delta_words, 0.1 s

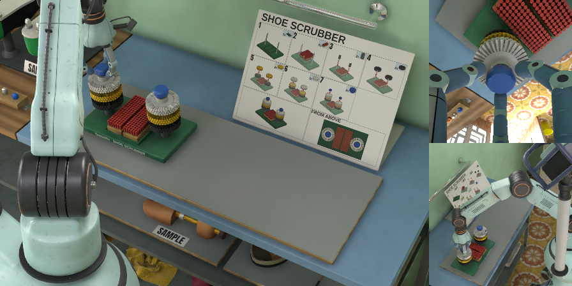R -330 1089 1483, 0 100 1, -30 0 -95, 42, tips 0 -29 147, 25 14 147, -25 15 147. Base. Camera 1274, -3 68 74, 100 4 0

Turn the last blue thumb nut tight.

R right 0 ccw 2t500500500i500500500m500500500 B500500500
